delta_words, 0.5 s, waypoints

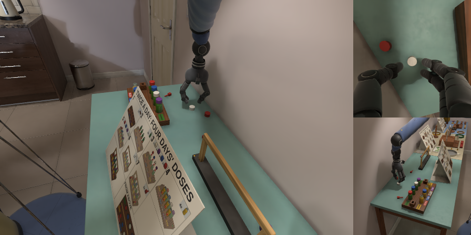R 115 481 762, -1 100 0, -99 -1 10, 44, tips 0 -34 176, 15 33 178, -15 32 178. Camera 543, 4 62 78, 100 -6 0

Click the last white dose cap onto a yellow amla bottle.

R right 1 down 10 near 1 tipaway 0 close 3t500503500i500497500m500497499
